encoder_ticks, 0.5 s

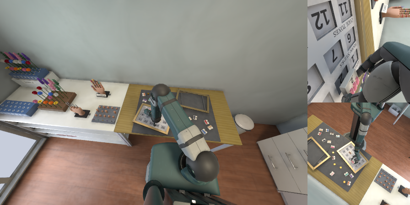R joints -33 74 106 -55 -57, 528 275 47, 66 -18 -73, 26 97 0, 26, tips 15 17 125, 15 72 126, 6 45 63. Torso joints 807. Base. Camera 11 181 967, 56 6 -83, 11 -99 0
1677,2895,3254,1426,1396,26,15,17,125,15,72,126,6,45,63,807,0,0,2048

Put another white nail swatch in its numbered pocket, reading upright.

1673,2907,3243,1426,1395,11,16,26,123,16,64,124,6,45,63,807,0,0,2048
